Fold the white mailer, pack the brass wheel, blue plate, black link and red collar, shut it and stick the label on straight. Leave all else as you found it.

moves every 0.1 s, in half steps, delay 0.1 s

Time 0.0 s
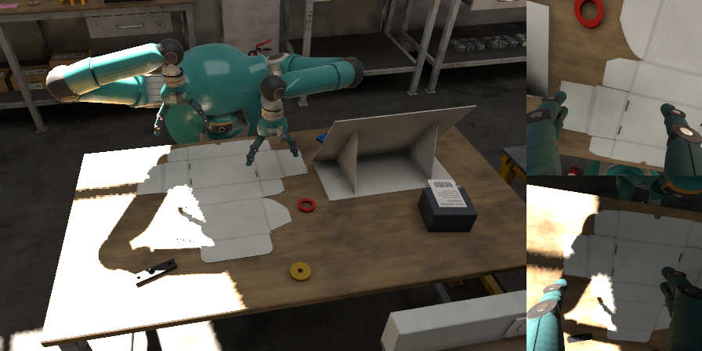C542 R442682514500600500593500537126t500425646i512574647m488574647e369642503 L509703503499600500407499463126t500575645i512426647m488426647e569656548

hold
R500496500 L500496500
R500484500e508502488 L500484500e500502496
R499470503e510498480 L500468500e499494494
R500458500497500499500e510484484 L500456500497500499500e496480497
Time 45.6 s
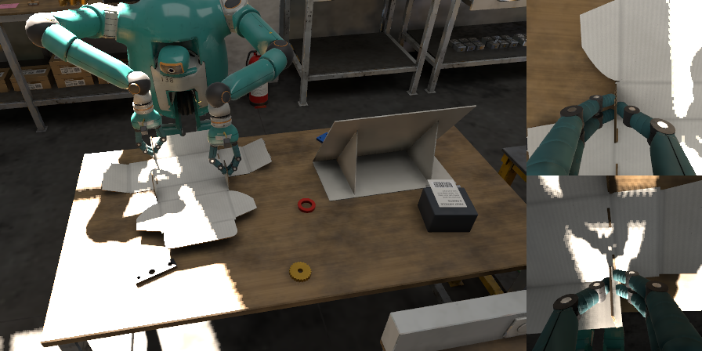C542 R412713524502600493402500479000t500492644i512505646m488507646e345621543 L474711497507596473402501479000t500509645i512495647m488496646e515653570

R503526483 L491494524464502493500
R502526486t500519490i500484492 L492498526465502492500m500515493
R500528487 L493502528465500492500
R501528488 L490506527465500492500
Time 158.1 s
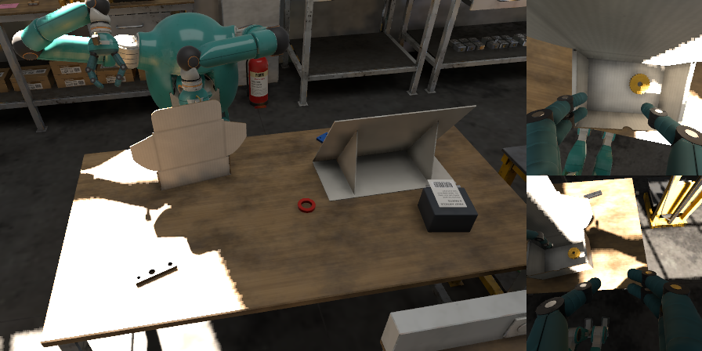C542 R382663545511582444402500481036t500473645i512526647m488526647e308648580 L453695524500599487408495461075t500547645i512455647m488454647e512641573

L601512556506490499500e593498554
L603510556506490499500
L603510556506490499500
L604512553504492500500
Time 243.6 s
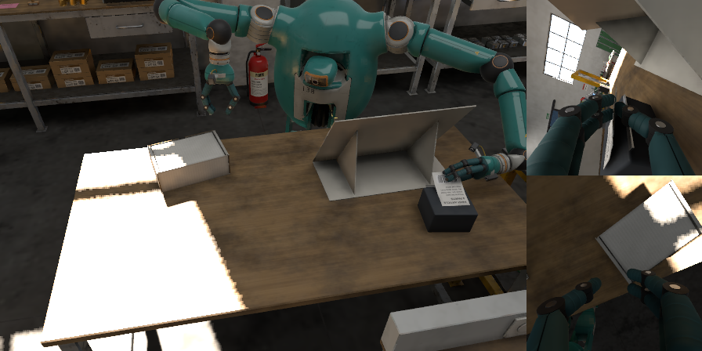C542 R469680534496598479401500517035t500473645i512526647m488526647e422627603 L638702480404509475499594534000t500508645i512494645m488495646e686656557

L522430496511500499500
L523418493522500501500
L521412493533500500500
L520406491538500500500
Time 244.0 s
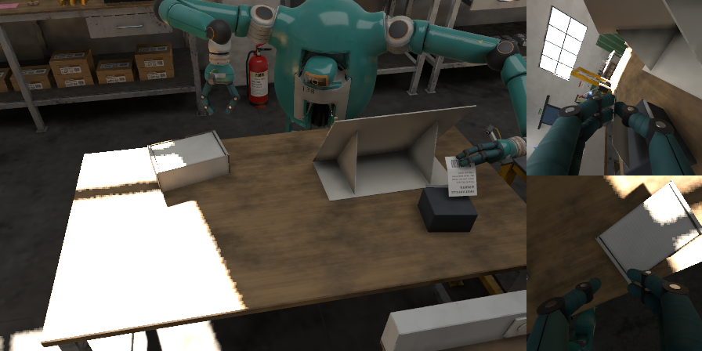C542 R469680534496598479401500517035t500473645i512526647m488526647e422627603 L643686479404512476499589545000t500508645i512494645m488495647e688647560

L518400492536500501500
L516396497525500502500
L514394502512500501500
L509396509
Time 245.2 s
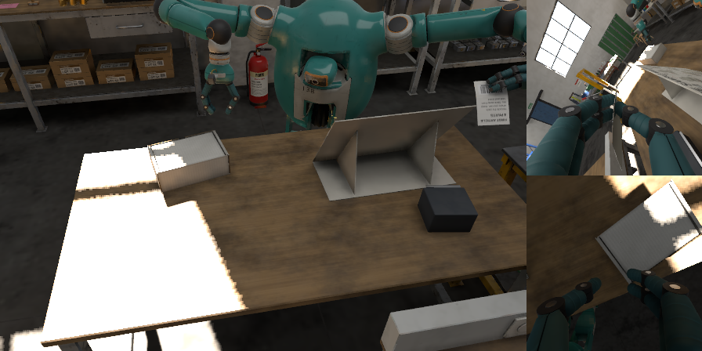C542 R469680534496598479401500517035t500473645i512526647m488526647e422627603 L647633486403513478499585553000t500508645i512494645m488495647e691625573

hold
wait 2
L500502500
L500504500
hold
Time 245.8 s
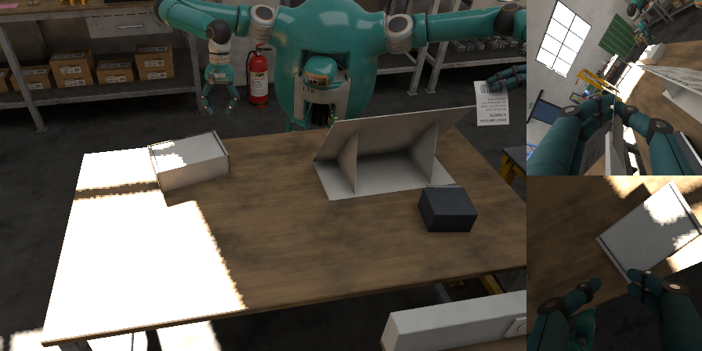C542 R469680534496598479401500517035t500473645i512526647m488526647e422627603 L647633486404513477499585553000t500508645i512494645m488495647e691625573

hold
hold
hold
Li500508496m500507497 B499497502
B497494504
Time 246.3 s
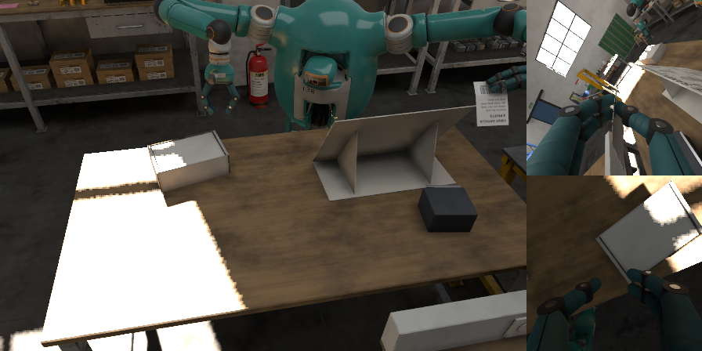C542 R469680534496598479401500517035t500473645i512526647m488526647e422627603 L647633486404513477499585553000t500508645i512494645m488495647e691625573

L498498501 B496491505
B495489507
B494486509
B492484511
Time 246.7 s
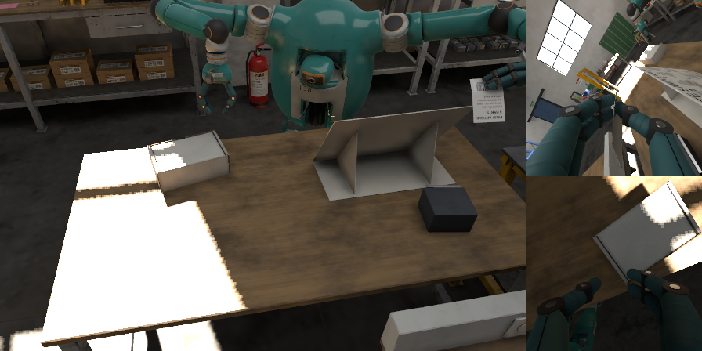C542 R467680535497598479401500515035t500473645i512526647m488526647e420627603 L645633490404513475498585553000t500508645i512495645m488495647e688625577

B491481512
B490478514
B489476516
B488474517
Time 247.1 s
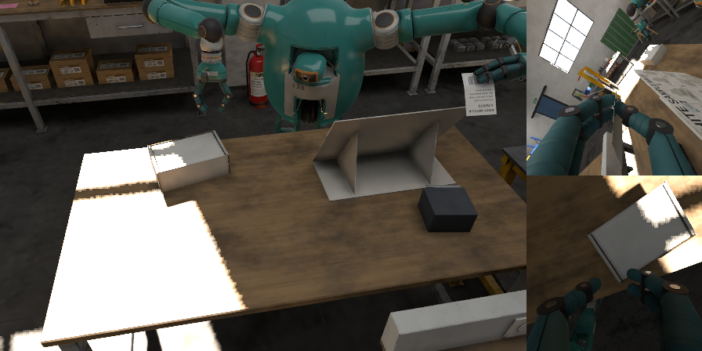C542 R463680536497598479401500511035t500473645i512526647m488526647e413627603 L643633498405513472496585553000t500508645i512495645m488495647e682625587

B487472518
B487470519
B486468521
B485466522
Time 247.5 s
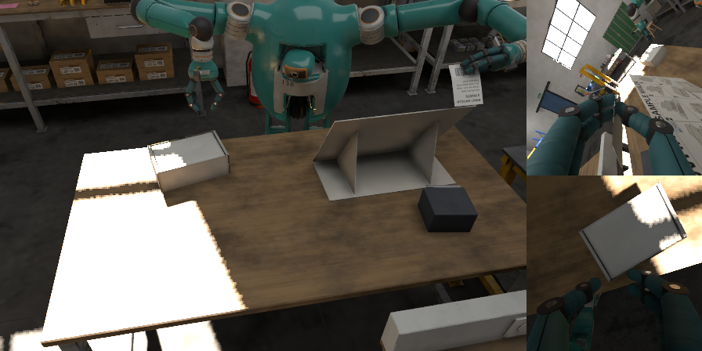C542 R456680539499598479400500505035t500473645i512526647m488526647e403627602 L638633511407513466493585553000t500508645i512495645m488495647e673625600

B484464523
B483463524
B483462525
B483462525
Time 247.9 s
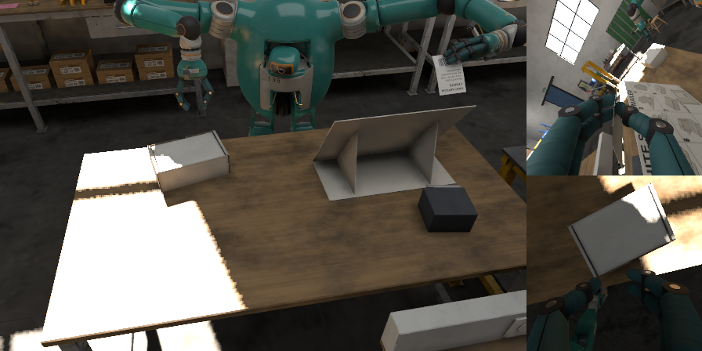C542 R448680541500598479400500498035t500473645i512526647m488526647e390627600 L631633526409513460489585552000t500508645i512495645m488495647e660625618

B483461525
B482460526
B482459526
B482459526
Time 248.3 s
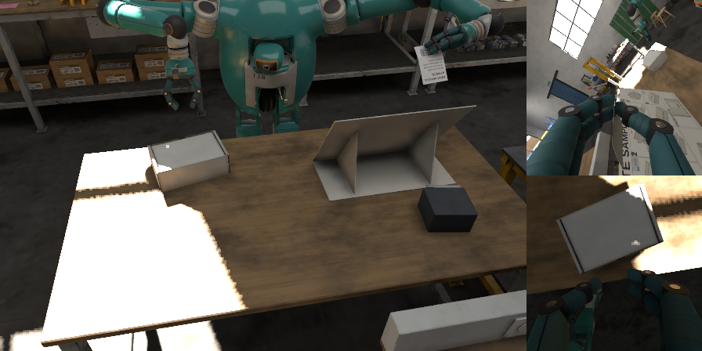C542 R438680542502598479400500491035t500473645i512526647m488526647e377627597 L622633542413513453485585551000t500508645i512495645m488495647e644625635

B482459526
B482460526
B483461526
B483461525
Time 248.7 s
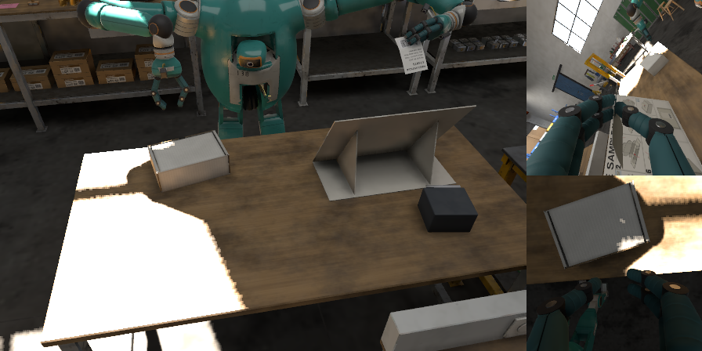C542 R428680543503598479401500483035t500473645i512526647m488526647e363627593 L611633557417513446481585550000t500508645i512495645m488495647e626625652

B483462525
B483463524
B484464523
B485465522
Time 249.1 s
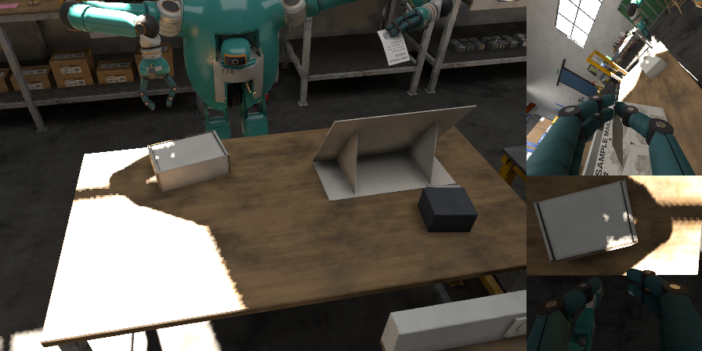C542 R419680544505598479403500476035t500473645i512526647m488526647e350627588 L601633571421513440478585548000t500508645i512495645m488495647e608625667

B485467521
B486469520
B487471519
B488473518
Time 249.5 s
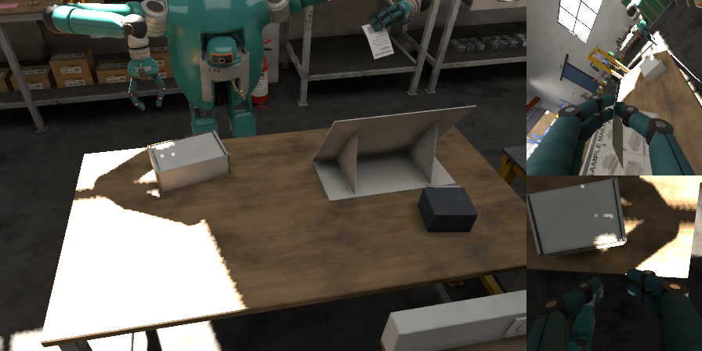C542 R411680543506598480405500470035t500473645i512526647m488526647e339627584 L591633582425513435475585547000t500508645i512495645m488495647e592625678

B489476516
B490478514
B491480513
B492483511
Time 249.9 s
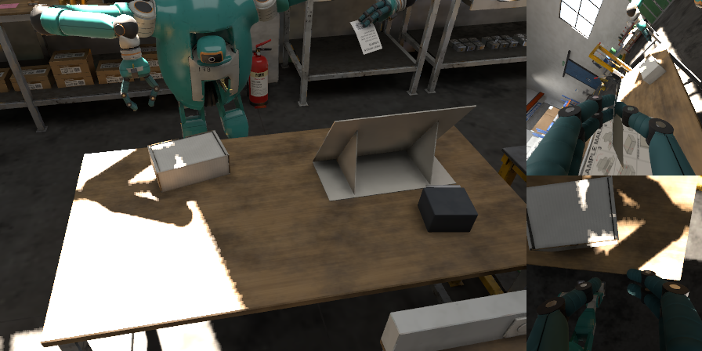C542 R405680543507598480406500465035t500473645i512526647m488526647e331627579 L583633590428513432473585546000t500508645i512495645m488495647e579625686

B493486509
B494488508
B496491506
B497494504
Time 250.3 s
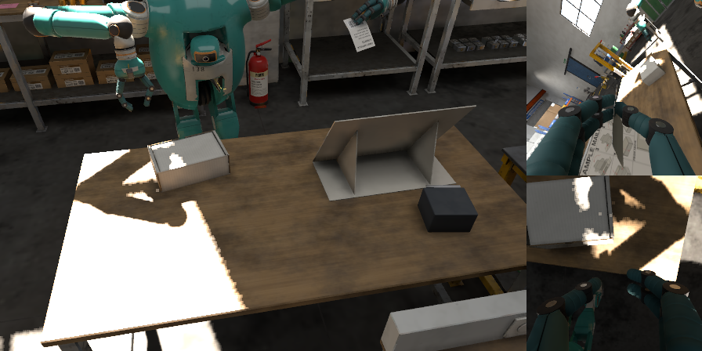C542 R402680542508598480407500462035t500473645i512526647m488526647e326627577 L578633594430513430471585545000t500508645i512495645m488495647e571625691

B498496502
hold
hold
hold
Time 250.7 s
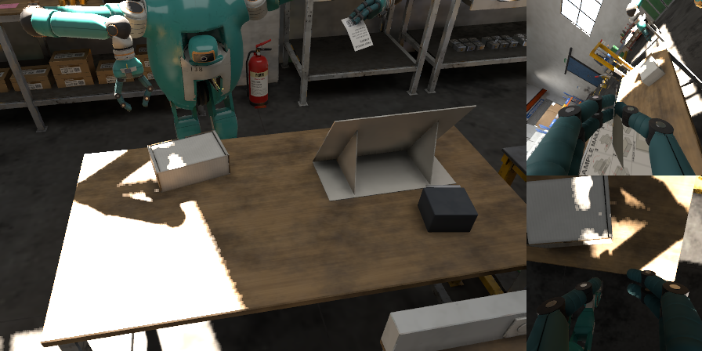C542 R401680542508598480407500462035t500473645i512526647m488526647e325627576 L577633595430513430471585545000t500508645i512495645m488495647e568625692

R520502482500498500500 L476508487
R540504462499494503500 L445516473503502501500
R561508441499490503500 L420526456
R574510428499488503500 L405530447503504501500
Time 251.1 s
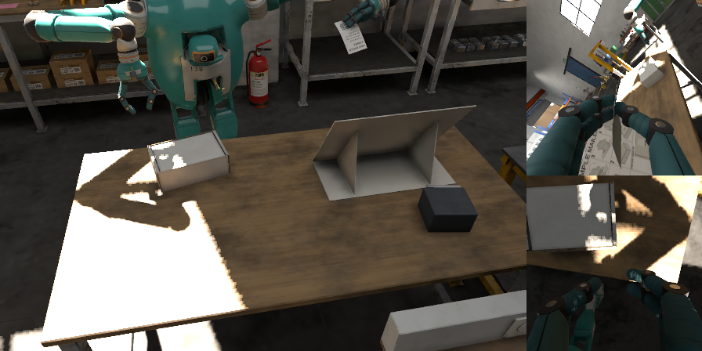C542 R407681537507598480409499459035t500473645i512526647m488526647e329629571 L569635591429514430471584546000t500508645i512495645m488495647e568624693

R581510423499488503500 L398532446504504503500
R581510423497488504500 L396532447
R581510423497488504500 L393534446503502501500
R581510423496488502500e595510462 L395532445504504500500
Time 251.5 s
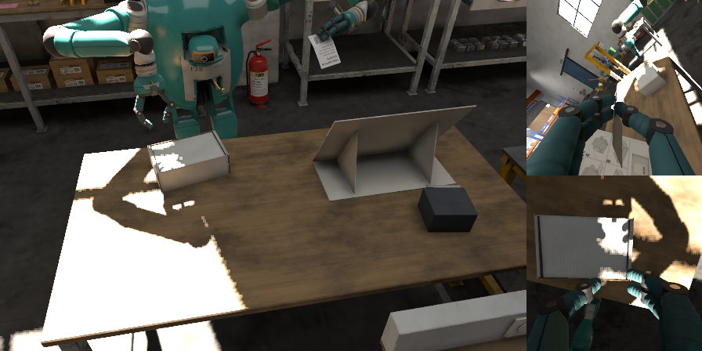C542 R424683520507598481413497451035t500473645i512526647m488526647e347636558 L547642580428514432471583548000t500508645i512495645m488495647e569625692

R581510423496488502500 L395532445504504503500
R575508425496488502500 L397532444504504503500
R561506441496490502500 L395532445e511524438
R542504458498492501500 L395532445503502501500
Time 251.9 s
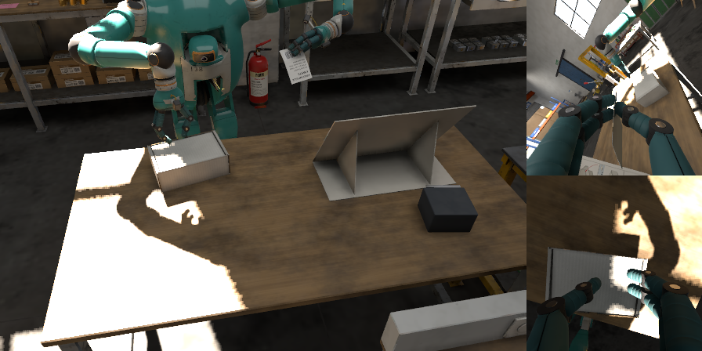C542 R440685504507598481417495444035t500473645i512526647m488526647e368638550 L524649568425515435472581551000t500508645i512495645m488495647e571631682

R520500477 L396532447503504501500
L396534447505504502500
R500500500 L395532445
L395532445503502501500
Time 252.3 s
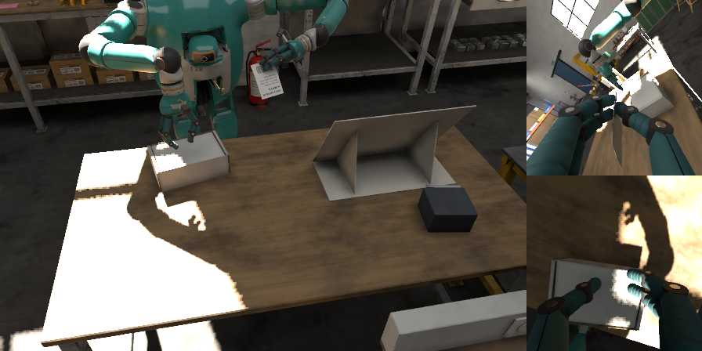C542 R444685500507598480419494442035t500473645i512526647m488526647e376639549 L501656556424516437472579554000t500508645i512495645m488495647e572636665

L397532444503504501500
L398532446503504501500
L398532446503502501500
L395532445505502502500
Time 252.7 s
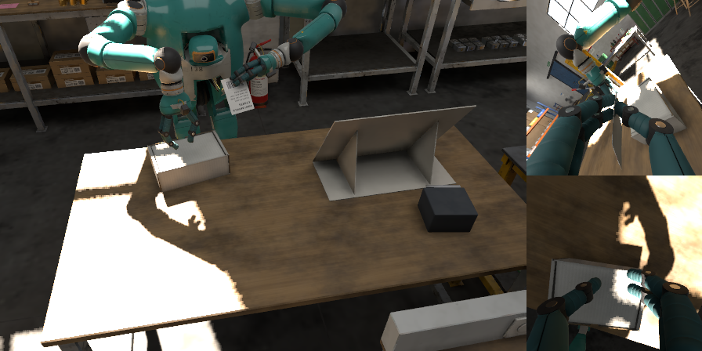C542 R444685500507598480419494442035t500473645i512526647m488526647e376639549 L478663545422516440473578556000t500508645i512495645m488495647e567642644

L397532444505502502500
L397532444503504501500
L397532444503504501500
L398534446
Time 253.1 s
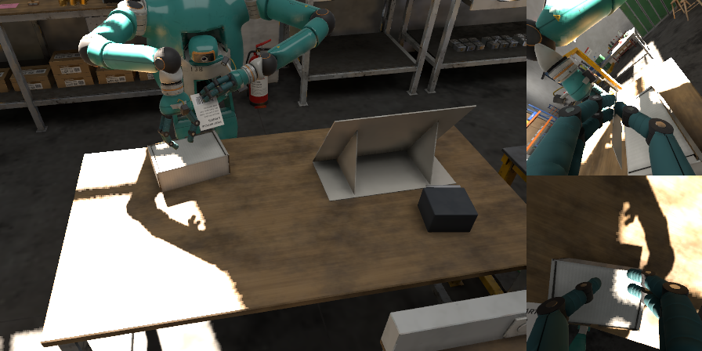C542 R444685500507598480419494442035t500473645i512526647m488526647e376639549 L455670533420517443474576559000t500508645i512495645m488495647e554647623

L404542450495502498500
L418552457486502493500
L448560474473500489500
L478564490464500484500
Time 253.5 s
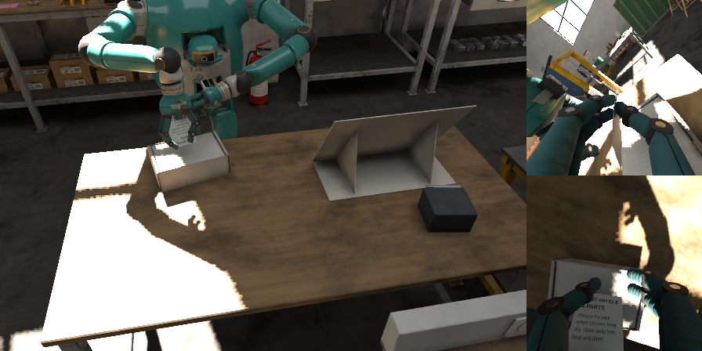C542 R444685500507598480419494442035t500473645i512526647m488526647e376639549 L435680523419516443477581555000t500508645i512495645m488495647e538656609

L497562499462500485500
L502550499467500487500
L500530500481500491500
L500510500
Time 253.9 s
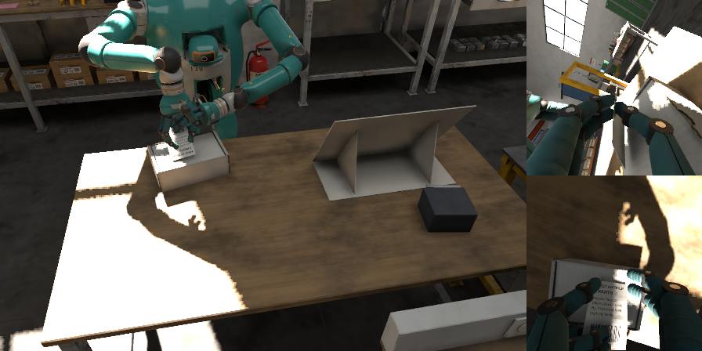C542 R444685500507598480419494442035t500473645i512526647m488526647e376639549 L434692523420509440486593533000t500508645i512495645m488495647e533675611

hold
Lt500493497i500509496
R500504500 L502500499
R498516505 L506500489500498500500
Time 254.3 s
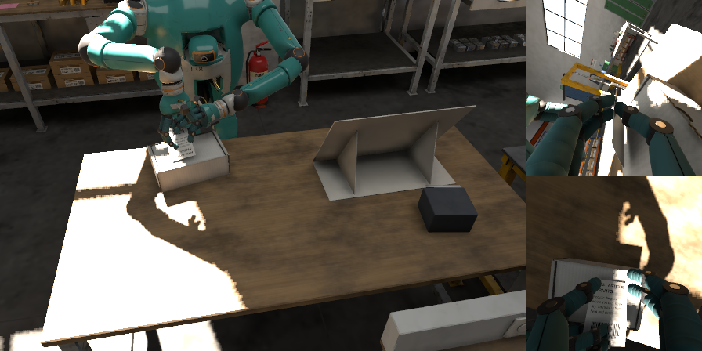C542 R444685500507598480419494442035t500473645i512526647m488526647e376639549 L434692523421509440487594531000t500508645i512495645m488495647e532677612

R495532513 L511502477
R495542518 L509512481
R493544519 L505520491
R494540516
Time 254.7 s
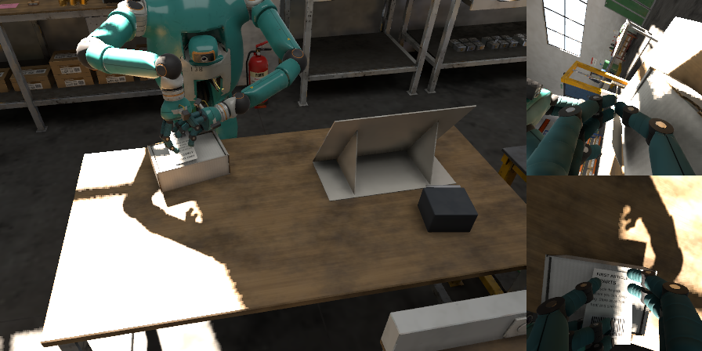C542 R444692503507598480419494442035t500473645i512526647m488526647e374641549 L436694519421509439487594531000t500508645i512495645m488495647e531678611

R495532513 L502504499
R498520510
hold
hold
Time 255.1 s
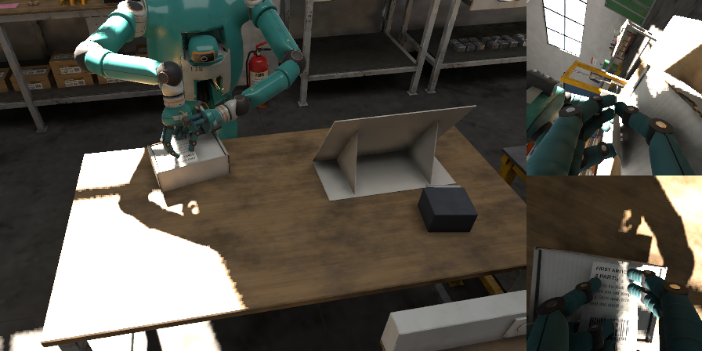C542 R443698505507598480419494442035t500473645i512526647m488526647e371645550 L436695519421509439487594531000t500508645i512495645m488495647e530679612

hold
hold
hold
L498498501
hold
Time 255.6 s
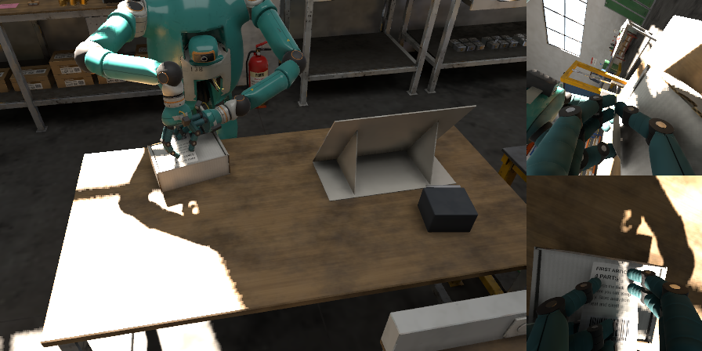C542 R443698505507598480419494442035t500473645i512526647m488526647e371645550 L436695519421509439487594531000t500508645i512495645m488495647e530679612

hold
hold
R500514500 Lt500496498i500504498m500503498
R500530500 L500498500t500500501i500501500m500501500
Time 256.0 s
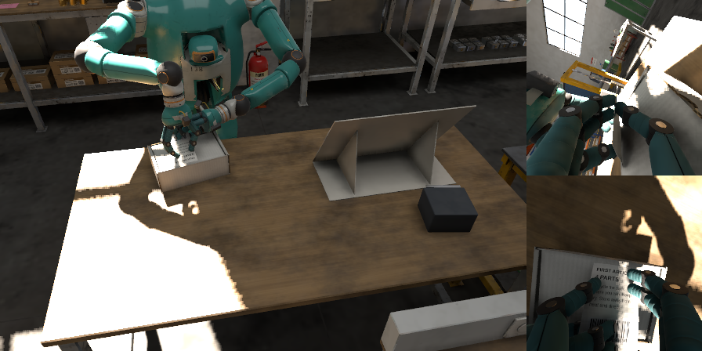C542 R443698505507598480419494442035t500473645i512526647m488526647e371645550 L436695519421509439487594531000t500508645i512495645m488495647e530679612

R498534501 Lt500502500i500498500m500498500
R498526501 Lt500503500i500497500m500497500
Lt500504499i500496500m500496500
Lt500508500i500491501m500489500
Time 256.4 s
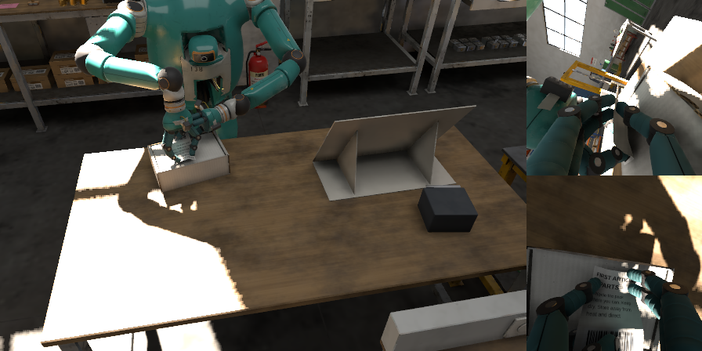C542 R443702505508598480419494442036t500473645i512526647m488527646e371647550 L436695519421509439487594531000t500510645i512494645m488494647e530679612

R498516501 L501500497t500510500i500491501m500489500
Lt500510500i500492501
Lt500508500
Rm500497500
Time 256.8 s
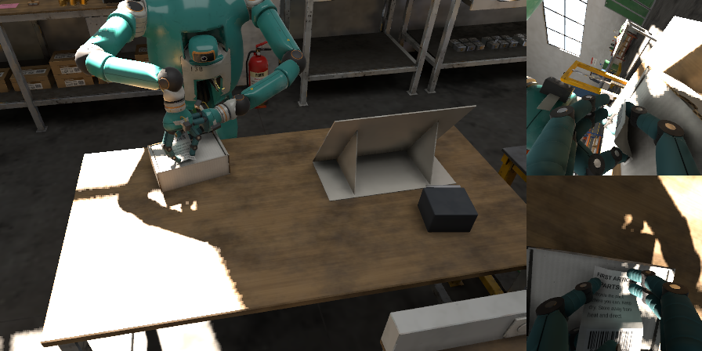C542 R443702506508598480419494442036t500473645i512526647m488528646e371647550 L436695519421509439487594531020t500521646i512485646m488483647e530679612

Rt500499501 L503498496
Lt500499499i500499500
Rm500496500 Lt500498499
Lt500497499
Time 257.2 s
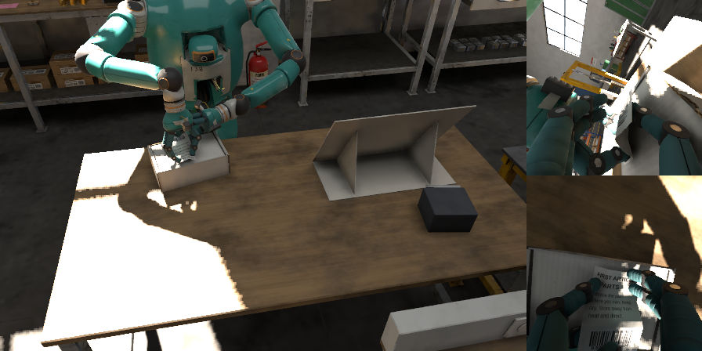C542 R443702505508598480419495442036t500473645i512526647m488528647e370647550 L436695519421509439487594531026t500525646i512483646m488481647e530679612

Rt500499501m500496500 Lt500496500
Rm500496500 Lt500496500
Lt500496500
Rt500499501m500495500 Lt500497500
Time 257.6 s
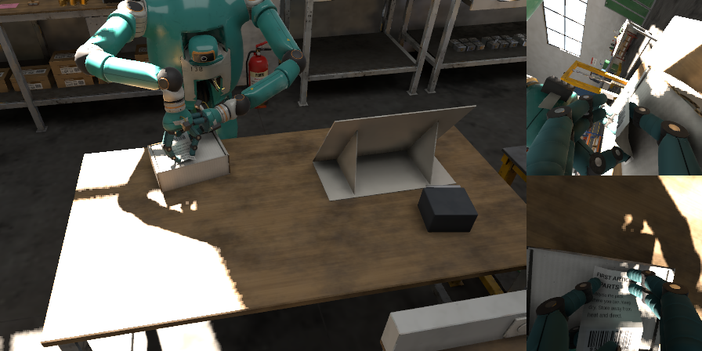C542 R443702505508598480419495442037t500473645i512526647m488527647e370647550 L436695519421509439487594531023t500522645i512482646m488481647e530679611

L500500500
L496500511t500498500
L492500521505500502500
L489496529519500509500
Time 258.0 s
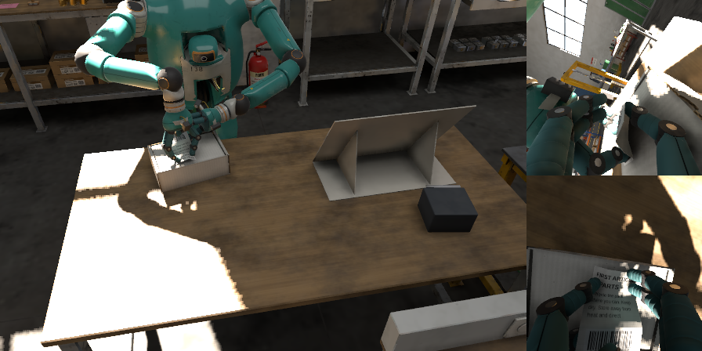C542 R443702505508598480419495442037t500472645i512526647m488527647e370647550 L436695520421509439487594531021t500520645i512482646m488481647e530679612

L490488536534500515500
Rm500500499 L505474544542500518500
Rm500502500 L526464552542500520500t500501500
Rt500498501m500503500 L550456556542500518500
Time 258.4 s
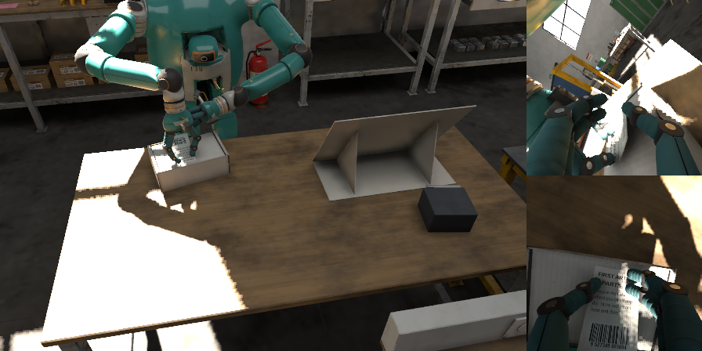C542 R443703506508598480419495442034t500473645i512526647m488523647e370647550 L435692528420514442478584550020t500519645i512482646m488481647e536671612

L568456556538502515500
L588458547530502512500
L602464539525502511500e566440566
L608468533520502510500e560448571
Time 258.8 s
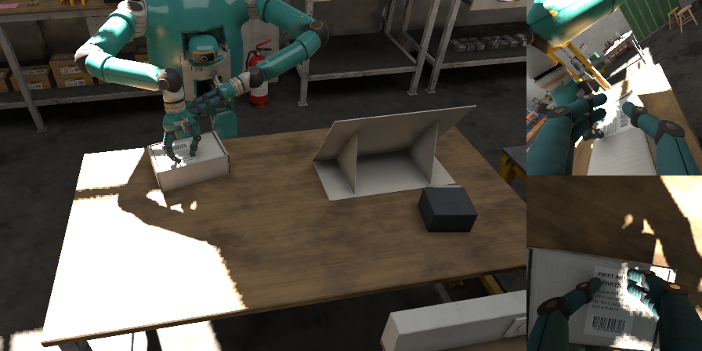C542 R443703506508598480419495442035t500473645i512526647m488525647e370647550 L449683540418520446469564571021t500520645i512482646m488481647e551654620

L608468533519500509500e551448571
L606468532519500509500
Rt500497501 L599472529519500509500
L581478522514500507500
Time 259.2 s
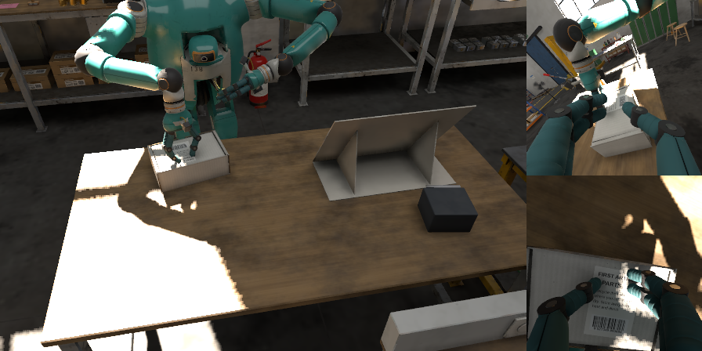C542 R443703506508598480419495442035t500473645i512526647m488526647e370647550 L472676547417523449466550579021t500520645i512482646m488481647e563643636

L556484516509502505500
L528492507505502502500
L509500500503500501500
Rt500497501
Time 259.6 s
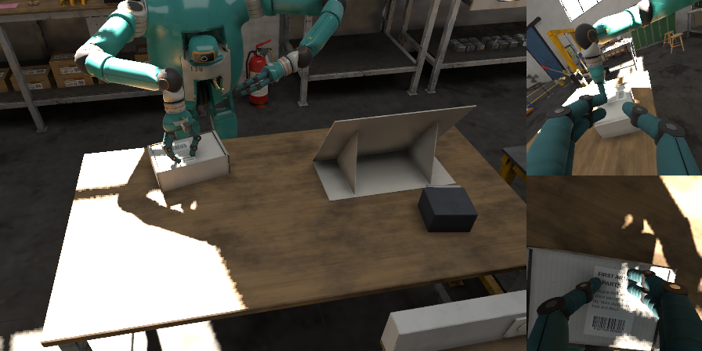C542 R443703506508598480419495442035t500473645i512526647m488526647e370647550 L485672551416523452464543583021t500520645i512482646m488481647e566637644

hold
Rt500497501 L499500498
hold
L497502499
hold
L499502498
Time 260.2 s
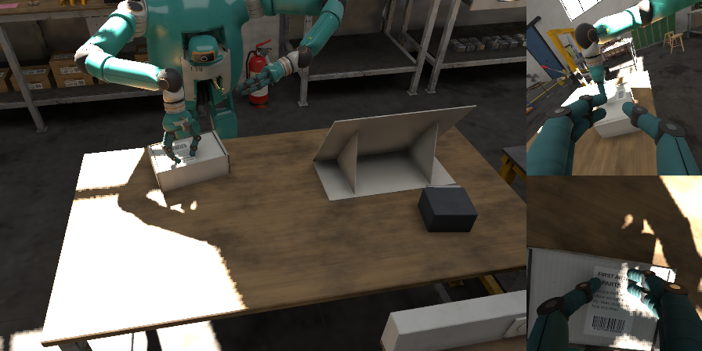C542 R443703506508598480419495442035t500473645i512526647m488526647e370647550 L485672551416523452464542583021t500520645i512482646m488481647e566637644

Rt500496501
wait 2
R494512507
R490514520502498499500
R484516532
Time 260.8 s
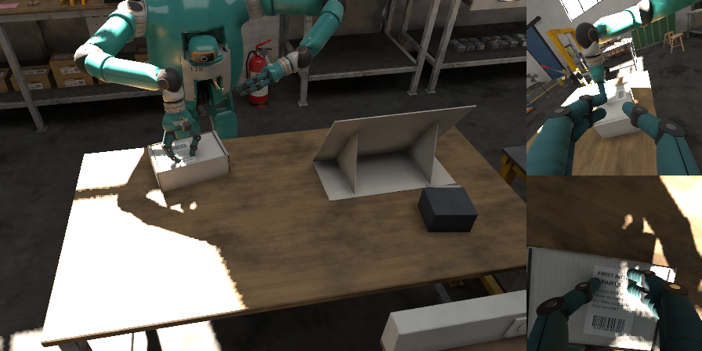C542 R442703506509598480419495442036t500473645i512526647m488526647e370647550 L485672551416523452464542583021t500520645i512482646m488481647e566637644

R482516537
R481516540
R481516540m500501501
R481516540
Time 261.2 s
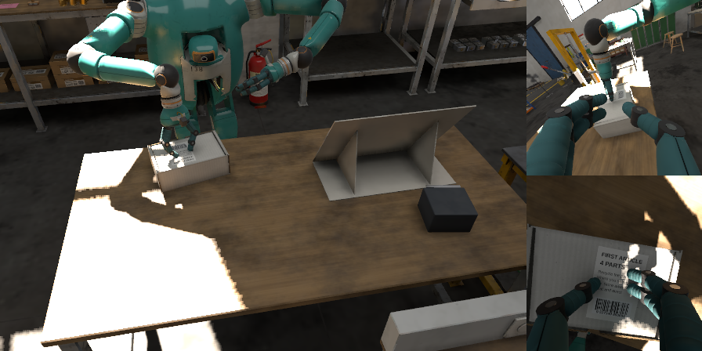C542 R440703513510598480419496441036t500472646i512526647m488525646e364647551 L485672551416523452464542583021t500520645i512482646m488481647e566637644

R481516540t500498501
R480516538
R480518538m500501500
R485516529
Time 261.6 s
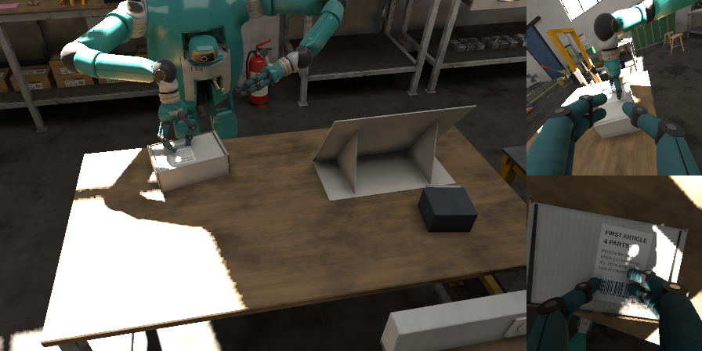C542 R436703521510597480419496441036t500472646i512526647m488526647e359647552 L485672551416523452464542583021t500520645i512482646m488481647e566637644

R490516516
hold
Rm500501501
Rt500499501i500499500
R495514503503500501500t500509500i500490500m500492500
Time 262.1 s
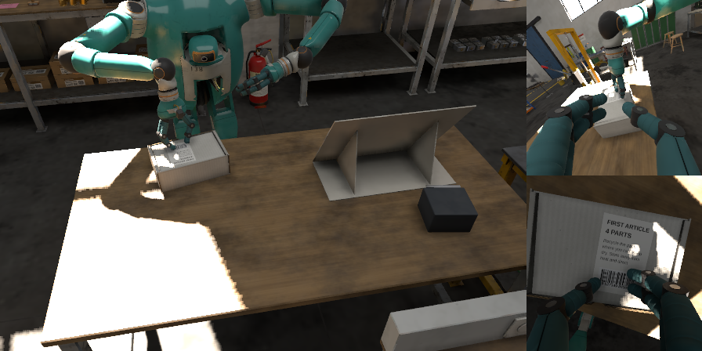C542 R435704523510598480419496441036t500473646i512526647m488526646e357647553 L485672551416523452464542583021t500520645i512482646m488481647e566637644

R495512503504500500500t500512500i500488500m500488500
Rt500513500i500487500
R497512504t500506499i500494499m500488500
R499512507502498499500t500506499i500495499m500489500
